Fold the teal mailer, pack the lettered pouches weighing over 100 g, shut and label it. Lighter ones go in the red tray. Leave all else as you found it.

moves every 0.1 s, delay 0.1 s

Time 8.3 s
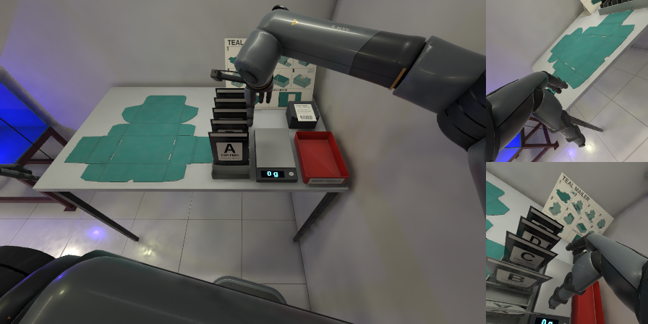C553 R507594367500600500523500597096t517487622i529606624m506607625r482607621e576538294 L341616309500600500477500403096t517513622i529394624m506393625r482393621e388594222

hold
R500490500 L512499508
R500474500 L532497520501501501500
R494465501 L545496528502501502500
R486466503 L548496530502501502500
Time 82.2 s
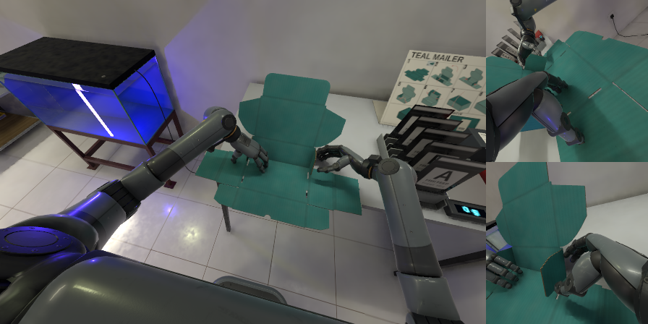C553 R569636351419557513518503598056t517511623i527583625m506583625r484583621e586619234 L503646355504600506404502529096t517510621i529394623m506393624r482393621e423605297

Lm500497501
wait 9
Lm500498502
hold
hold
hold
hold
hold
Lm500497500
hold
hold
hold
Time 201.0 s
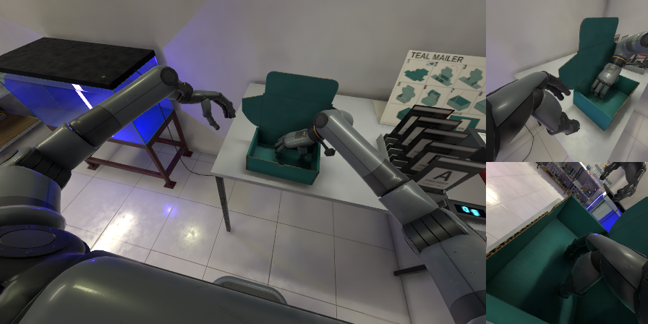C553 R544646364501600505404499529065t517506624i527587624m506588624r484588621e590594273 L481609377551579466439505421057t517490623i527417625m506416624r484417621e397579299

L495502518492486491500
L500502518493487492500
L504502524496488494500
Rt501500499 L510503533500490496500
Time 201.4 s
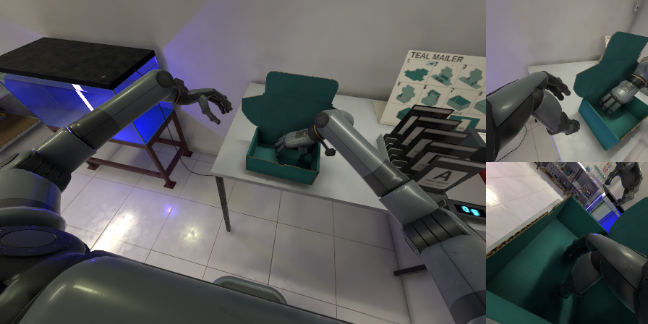C553 R544645364500600506404498529065t517506624i527587626m506588624r484588621e590594273 L480609384567568470457502410057t517490623i527417625m506416624r484417621e397580298

Ri501507499 L515503542502492498500
L519504549503492500500
L521504552503492500500
L522505552503493500500
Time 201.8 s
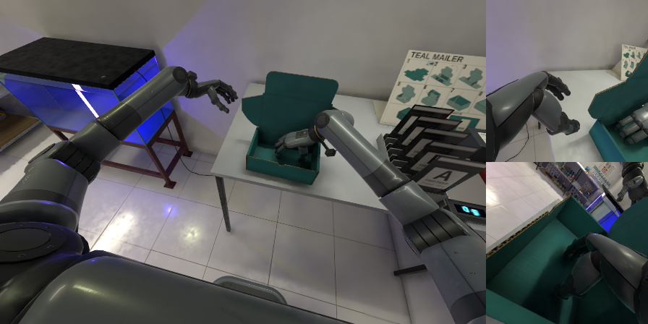C553 R544646364500600506404498529066t517506623i527588625m506588624r484588621e590595273 L485609400572567479468505406057t517490623i527417625m506416624r484416621e407582306

L518505541502495500500
Rt500500501 L509504521
L502502507
hold
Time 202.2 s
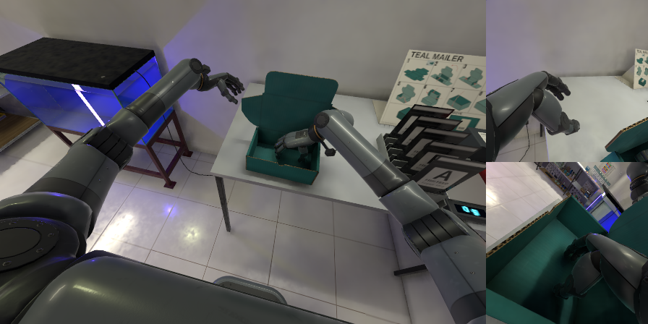C553 R544646364500600505404498529065t517506623i527588625m506588624r484588621e590594273 L492610416573566486474508404057t517490623i527417625m506416624r484416621e422581315

hold
hold
hold
L500504503
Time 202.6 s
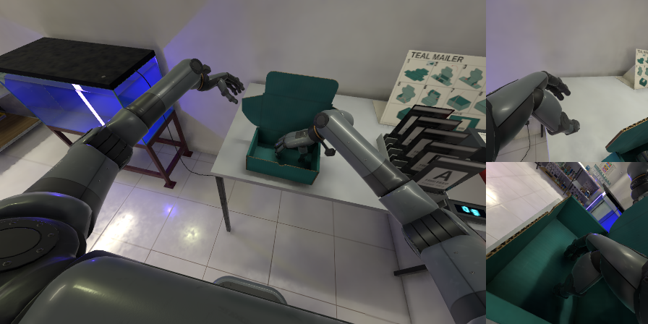C553 R544646364500600505404499529065t517506624i527588625m506588624r484588621e590594273 L493610416573567486475508404057t517490623i527417625m506416624r484416621e423581315

Rt500499500 L500505504500500500500
L501504504
Ri501507499
hold
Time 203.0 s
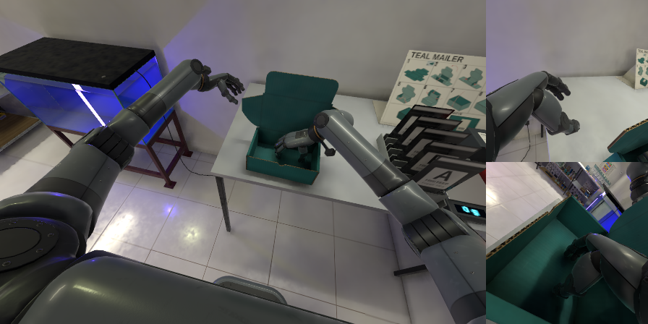C553 R544646364500600505404499529065t517506624i527587625m506588624r484588621e590594273 L493611416573567486475508404057t517490623i527417625m506416624r484416621e423581315

Rt499499500
L503503502
L517503499498501498500
L531504495496502496500e511501503
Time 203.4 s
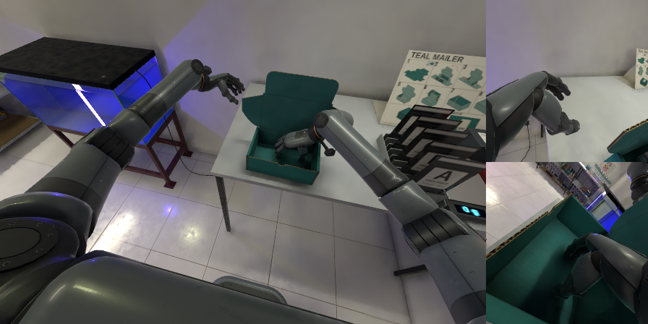C553 R544646364501600505404499529066t517506624i527587624m506588624r484588621e590594273 L494611416573566486475508404057t517490623i527417625m506416624r484416621e424581315

L531504494495502495500e512501503
L521504493495502494500e508504502
L507505484494502491500e492511492
Ri501507500 L496506473492502488500
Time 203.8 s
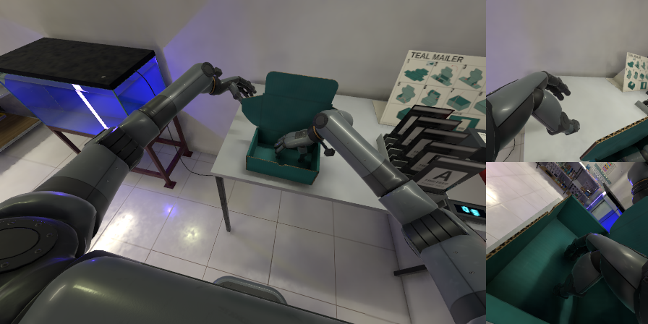C553 R544646364501600505404499529066t517506624i527588624m506588624r484588621e590594273 L505611412578559479472504404057t517490623i527417625m506416624r484416621e428582316

L493505466492506487500
L498504463493510487500
L508503467494514488500t500501500
Ri501507500 L517503473494516489500
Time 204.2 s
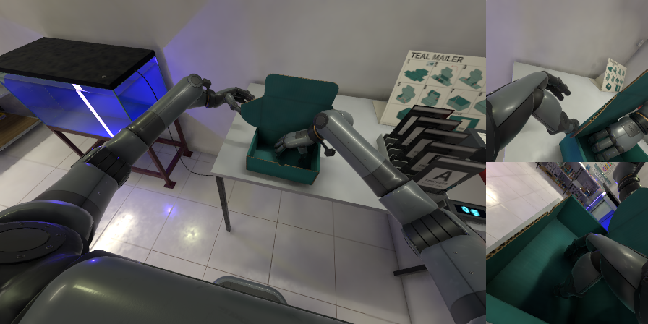C553 R544646364501600505404499529066t517506624i527587624m506588624r484588621e590594273 L504612398584543468465500406055t517488623i527417625m506416624r484416621e420590309

L524503480495515490500
L525503485495512492500t501501501i500503500m500503500r500503500
L521502490496506494500t501497500i500502500m500501500
Rt499500500i501507500 L516503494497500496500t501490500i500505500m500502500r500505500
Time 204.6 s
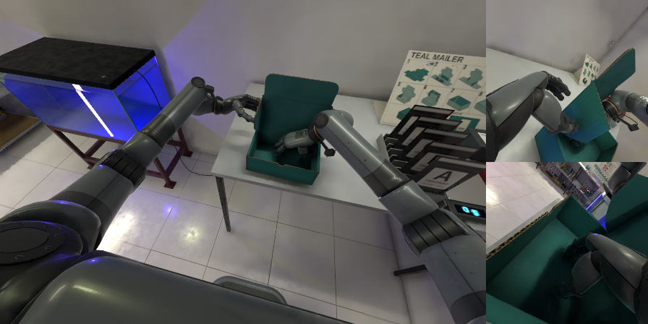C553 R544646364501600505404499529066t517505624i527587624m506588624r484588621e590594273 L513612386581527447445500416054t516488624i527418625m506418624r484418621e428593309

L512503497498495497500t502478497i499511499m500505499
L509503499498493498500t503475495i499513498m500507499r500504500
L507502499498492498500t501486497i500506499m500504499e489507491
Ri501507500 L507502500499492498500t500495499i500506499m500505500r501507500e489506491
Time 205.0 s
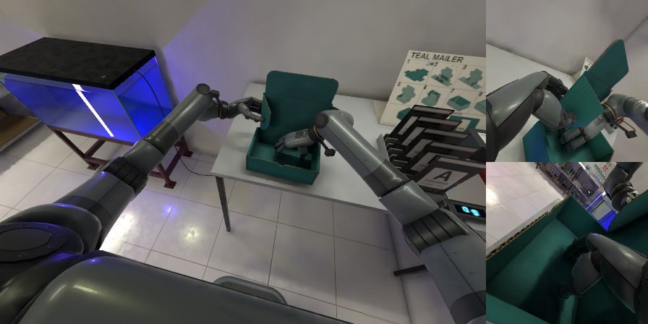C553 R544646364501600505404499529066t517506624i527587625m506588624r484588621e590594273 L517612385585522452451500413027t518469621i526428624m506423624r485423621e428596307

L507502500499493499500i500506499m500505500r501507500
L507502501499493499500r501506500
L506503502499493498500t501497500i500504500m500503500r500504500
Ri501508500 L506503502499493498500t501495499i500503500m500503500r500503500
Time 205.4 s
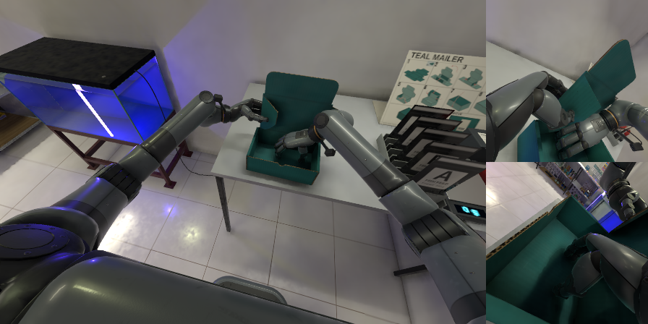C553 R544646364500600505404499529066t517506624i527587625m506588624r484588621e590595273 L519612384590520460460500409022t517468621i525432623m506428623r485429621e424599304

L505503501499494499500t501493499i500504500m500503500r500503500
L504502502499494499500t501492499i500505500m500503500
L503502502500495499500t501493499i500506499m500503500r500502500
L503502502500496500500t501493498i500507498m500504499r500503500
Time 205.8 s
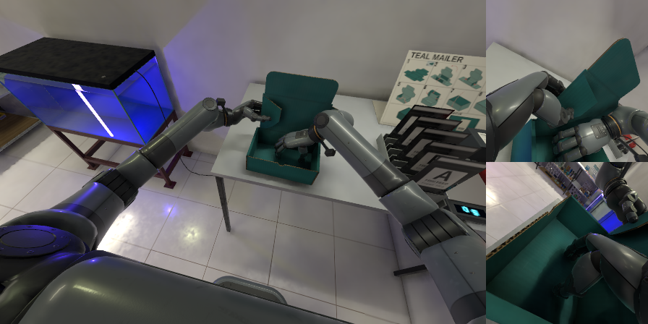C553 R544646364500600506404498529065t517506624i527587625m506588624r484588621e590595273 L521612384594517469469500405012t517462621i525435623m506432623r486433621e422600301

L504502502500497500500t501492498i499508498m500505499r500504500
L503501502500497500500t501492498
L502501502500497500500t501492498i500506499m500503500r500502500
L503502501500497500500t501490497i499508498m500503500r500502500
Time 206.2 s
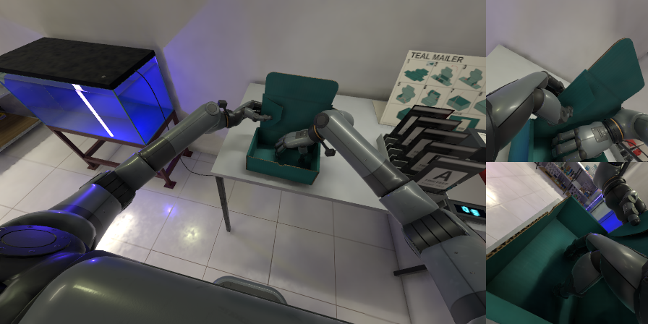C553 R544646364500600505404498529065t517506624i527587625m506588624r484588621e590595273 L522612384595517474473500404005t517459620i525439623m506437623r486437621e420601300

Lt502489496i499509497m500504499r500503500
Lt502488495i499511497m500505499
Lt502487495i499512497r500505498
Lt502485494i499512496r500505498
L503502502t503483493i499513495m500506498
Ri501509499 L502502502500502501500t502487495i499510497m500504499r500503499
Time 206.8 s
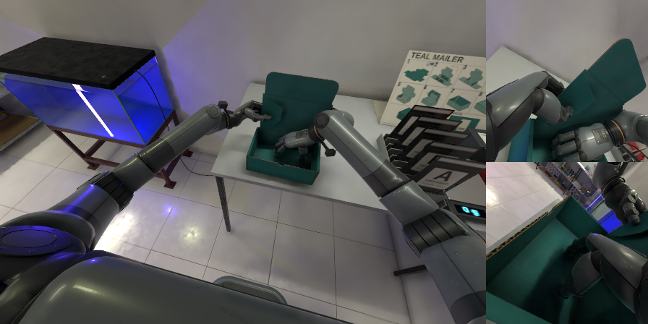C553 R544646364500600505404498529066t517506624i527587625m506588624r484588621e590595273 L522612384596517476476500403003t517459621i525440624m506439623r486439621e419601300

L502502502500504501500t501495498i500503499m500501499r500501500
L502502502499504500500t500500499i500499500m500499500r500499500
L501502502499503500500t500501500i500499500m500498500r500499500
L500502502500503501500t500499500m500499500
